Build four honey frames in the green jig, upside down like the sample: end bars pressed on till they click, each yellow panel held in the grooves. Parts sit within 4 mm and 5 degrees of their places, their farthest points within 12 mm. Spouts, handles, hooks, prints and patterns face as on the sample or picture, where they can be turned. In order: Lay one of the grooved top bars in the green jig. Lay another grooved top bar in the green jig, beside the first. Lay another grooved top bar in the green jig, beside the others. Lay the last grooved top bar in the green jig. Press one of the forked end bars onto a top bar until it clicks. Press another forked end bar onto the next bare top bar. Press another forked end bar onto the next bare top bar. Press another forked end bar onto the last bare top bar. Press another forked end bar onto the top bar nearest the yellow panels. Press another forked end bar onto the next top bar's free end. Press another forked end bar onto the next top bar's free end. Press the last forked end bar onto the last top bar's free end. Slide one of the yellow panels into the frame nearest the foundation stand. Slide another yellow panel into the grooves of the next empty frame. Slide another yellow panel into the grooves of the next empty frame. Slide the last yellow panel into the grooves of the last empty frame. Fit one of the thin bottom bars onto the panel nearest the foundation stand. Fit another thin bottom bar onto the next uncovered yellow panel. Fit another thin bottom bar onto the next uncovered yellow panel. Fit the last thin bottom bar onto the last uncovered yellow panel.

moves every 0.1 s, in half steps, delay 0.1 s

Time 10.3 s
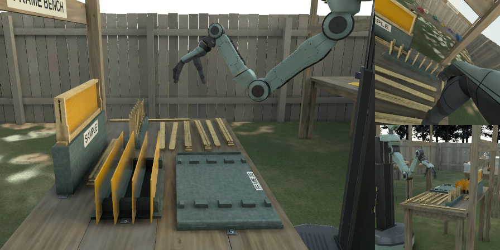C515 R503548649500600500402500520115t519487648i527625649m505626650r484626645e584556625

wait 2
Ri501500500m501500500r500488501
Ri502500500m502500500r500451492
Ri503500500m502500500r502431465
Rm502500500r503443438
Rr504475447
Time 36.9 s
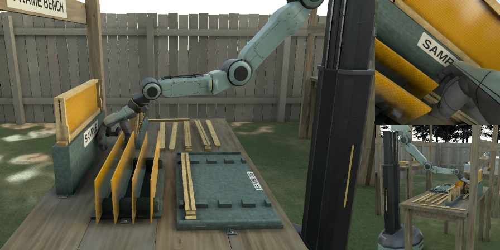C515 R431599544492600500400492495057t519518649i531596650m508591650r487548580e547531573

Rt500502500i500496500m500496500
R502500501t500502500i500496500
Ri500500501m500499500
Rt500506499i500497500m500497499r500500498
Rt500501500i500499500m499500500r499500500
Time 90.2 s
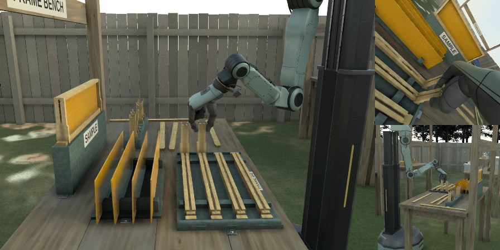C515 R513579544501597526400502497012t520533649i522574650m508554576r486552567e604558582

R500516500t506547478i509456476
R500518500t506547478i510454475m500500499
R502522501
R502526501t508544479i510452474
R501524503t507545479
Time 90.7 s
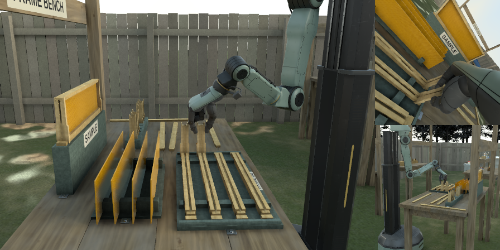C515 R513581544500597525400501497010t518536648i521575650m508554576r486552568e605558583

R501520503
hold
hold
R501510503t503524492i504474490
R501502503t500499500i500499500
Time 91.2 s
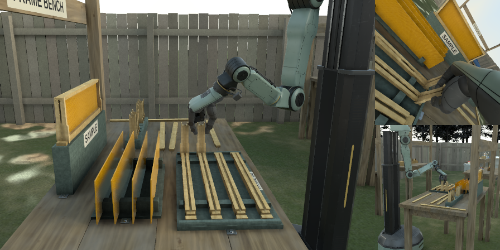C515 R513582544500597525400501497010t518535648i521575650m508554576r486552568e605558583

R501500503i500501500
hold
Rt500501500i500501500
hold
Rt500499500i500501500
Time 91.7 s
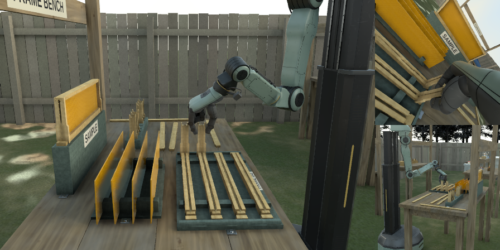C515 R513582544501597526400502497014t518532648i521578650m508554576r486552568e605558583

R498492499t500496499i499505499m500500502r500499502
R500478500t501492500i499510499m500499506r500498506
R500456500t501491501i499511500m500499504r500499506
R500436500m500499509r500499507
R494440508t501497500m500500507r500499506
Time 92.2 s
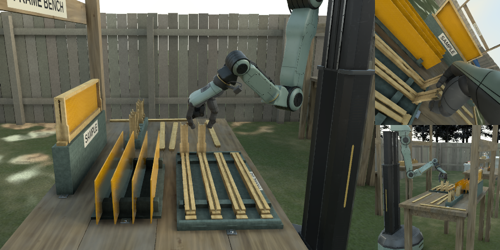C515 R513572544501597526400501497029t519523649i519589650m508552582r487550575e602557581

R485460524m500500507
R470480546r500499502
R456494568
R446498583r500500501
R443498591499500502500
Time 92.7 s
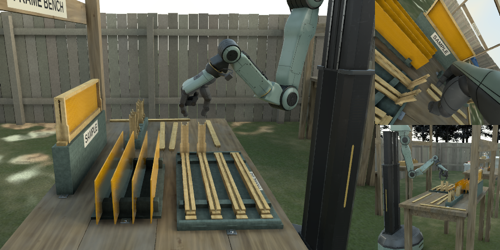C515 R504567559501597526400502497030t519522648i519590650m508552589r487548579e597557582

R440498593
R440498593
R440498591
R440498591
R441498594
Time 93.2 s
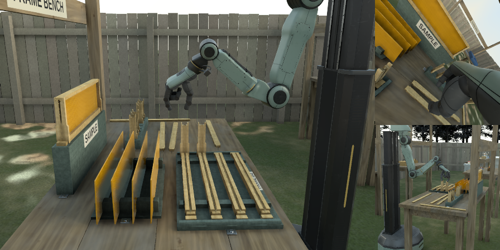C515 R487566585501597525400502497030t519522648i519590650m508552589r487549580e588555587

R441498594501500503500
R440500591
R440498591
R440498591
R440498591
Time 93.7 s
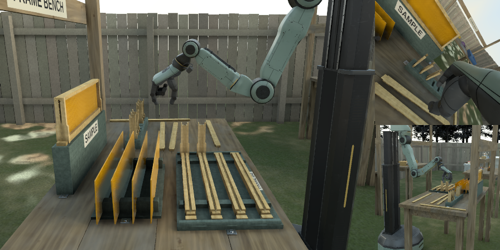C515 R472566608501597525400502497030t519522648i519590650m508552589r487549580e578552593

R440498591
R440498591498500504500
R440498591
R440498593
R439498591
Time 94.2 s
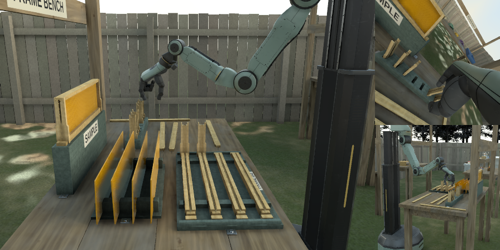C515 R456566634500597524400501497030t519522648i519590650m508552589r487549580e564544604

R439498589501498503500
R444504584
R451512574
R466518550
R483524523
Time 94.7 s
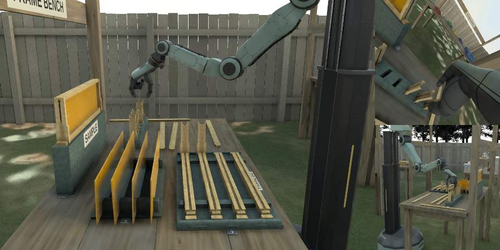C515 R441567658500597524400501496030t519522648i519590650m508552589r487549580e550531617

R494518504
hold
R500502496
hold
hold
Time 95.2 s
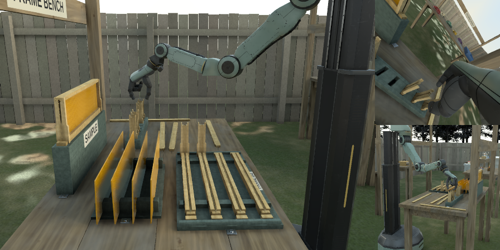C515 R440570659499597524400500496030t519522648i519590650m508552589r487549580e549529619

hold
R498508499t500502500i500497500
R498518499t500504500i500495500
R498528499i500495500
R498534499t500504500i500495500
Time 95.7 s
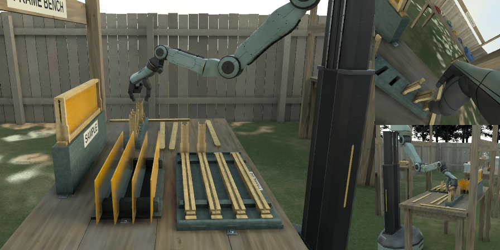C515 R440573659499597524400500496026t520525648i520587650m508552589r487549580e549529619

R501536498t500503500i501494500
R501534498t500503500i501494500
R498524499t500503500i501494500
R498514499t500503500i500495500
R500506500t500503500i500495500
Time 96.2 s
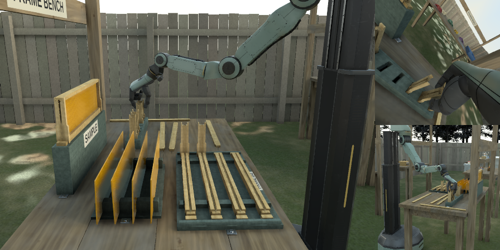C515 R439581659499597524400500496017t520529648i521578650m508552589r487549580e549530618

Rt500504500i501495500
Rt499500500i500499500
Rt500505499i501493498m500500499r500500499
Rt501512497i502487496m500500496r500500496
Rt502518495i503482494
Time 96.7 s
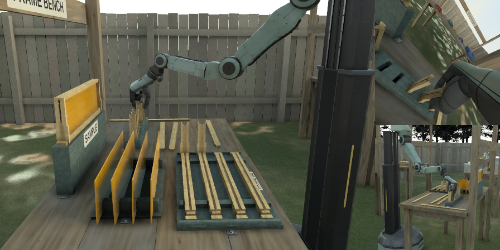C515 R439582659499597524400500496013t520531648i521574650m508552589r487549579e549530618

Rm500500496r500500496
Rm500500496r500500497
R500496500m500500496r500500497
R500488500i503482494m500500496r500501497
R500474500
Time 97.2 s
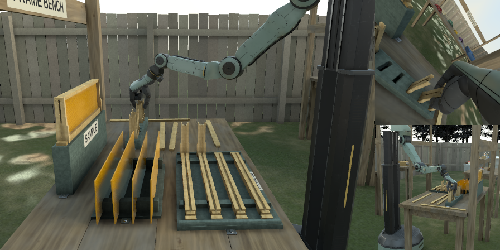C515 R439582659499597524400500496012t520533648i521574650m508553582r487549573e549530618

R500450500m500500496r500501497
R504432495
R518436484t502517496m500501497r500501497
R536454470
R557478453
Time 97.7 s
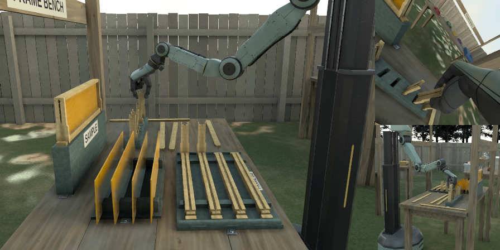C515 R443566656498597524400499496012t520533648i522574650m509553576r487551568e551532617

R574496439
R582504432
R583504430
R583506430
R582506427
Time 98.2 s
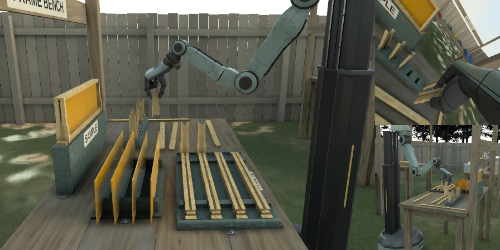C515 R463565640498597525400499496012t520533648i522574650m509554576r487551568e566544608

R580506427
R579506424
R576506420
R573504421
R572504419
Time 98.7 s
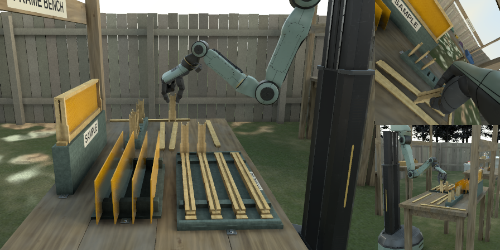C515 R486566617498597525400499496012t520533648i522574650m509554576r487551568e589555595

R570506415
R566506414
R562504412
R560506409
R558506408
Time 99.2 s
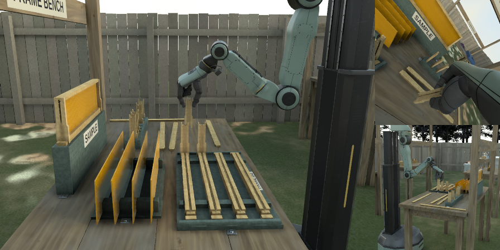C515 R502567595498597525400499496012t520533648i522574650m509554576r487551568e603558591

R554504406
R552504405
R549504404
R549506404t503517496r500501499
R549506404
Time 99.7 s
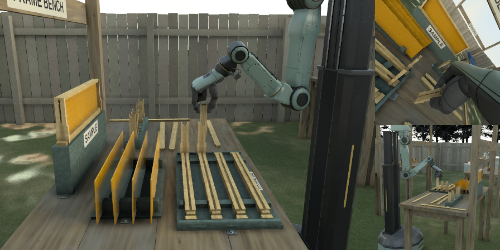C515 R517568569498597525400499497012t520533648i522574650m509554576r487551568e613559590

R547506403
R542512414
R535520428
R523524455
R509524480
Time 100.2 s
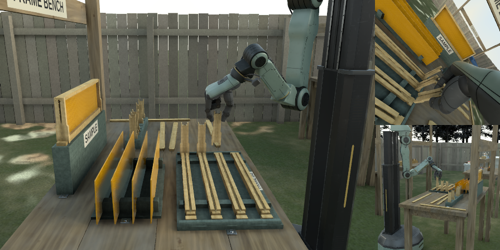C515 R528571546498597525400499496012t521533648i522574650m509554576r486552567e613559588

R503516495
R501506498
hold
hold
hold
hold
